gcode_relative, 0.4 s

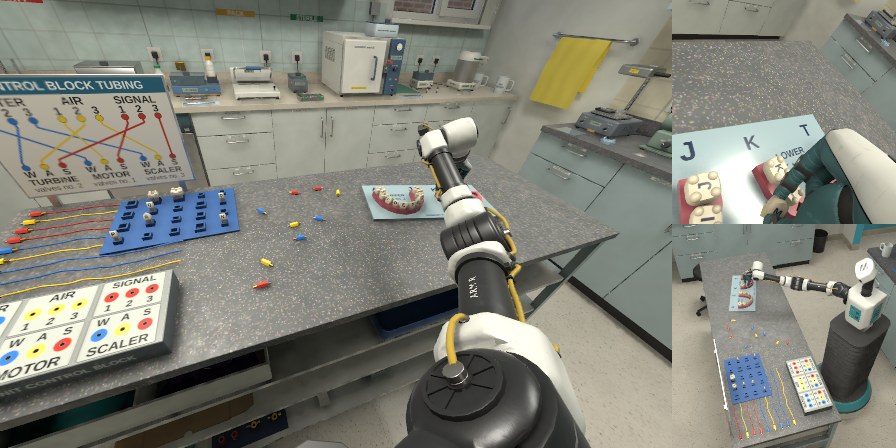R 345 -843 976, 9 0 -100, 3 -100 0, 5, tips 15 32 124, 16 59 126, 6 45 63, -10 43 56, -22 42 51. Base. Head -46 35. Camera 98 -71 1385, 51 -58 -63, -71 -70 6

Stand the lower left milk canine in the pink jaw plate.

G91 G1 X0.1 Y0.2 Z1.5 A0.1 B-0.1 C0.0 S0.0
M100 (base) -16.0 -28.8 -2.7
